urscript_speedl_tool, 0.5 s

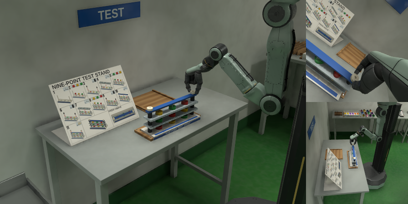R 213 704 1634, -1 100 0, -69 0 72, 11, tips 15 35 149, 23 77 150, 8 54 84, -13 51 75. Base. Camera 863, 0 43 90, 100 0 0

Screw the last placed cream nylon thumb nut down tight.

speedl(in_tool([0.000, 0.000, 0.000, 0.00, 0.00, 0.00]), a=5)
rq_move(214)
set_thumb([-0.016, -0.032, 0.006])
set_index([0.007, 0.031, 0.005])
set_middle([0.000, 0.000, 0.000])
set_ring([0.000, 0.000, 0.000])
set_base([0.000, 0.000, 0.000])
